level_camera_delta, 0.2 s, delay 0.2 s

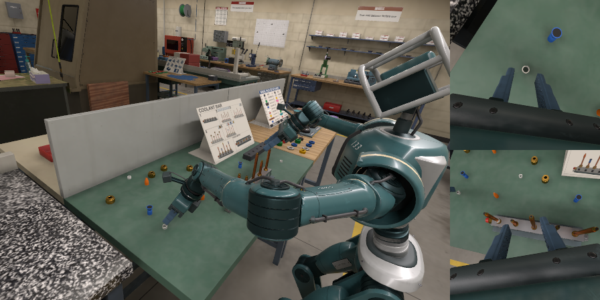R 205 356 865, -63 76 14, 22 0 98, 50. L -122 527 607, -49 86 12, 25 1 97, 36. Base. Camera 586, 4 42 91, 99 -10 0

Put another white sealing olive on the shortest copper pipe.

R557491580500500499500 L498505501500498500500 B500500500
